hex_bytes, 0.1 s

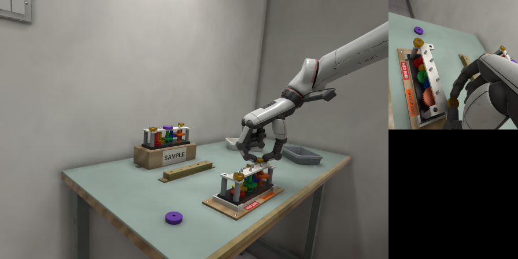R 199 193 651, 0 100 -1, -100 -1 -4, 5, tips 22 47 154, 29 85 157, 9 62 93, -14 57 83, -30 58 75. Base. Camera 1065, 1 17 99, 100 -7 0

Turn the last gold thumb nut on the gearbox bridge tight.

8077FD7FE7F97F38A4FFF800800800800800800800800800800800800800800800800800800
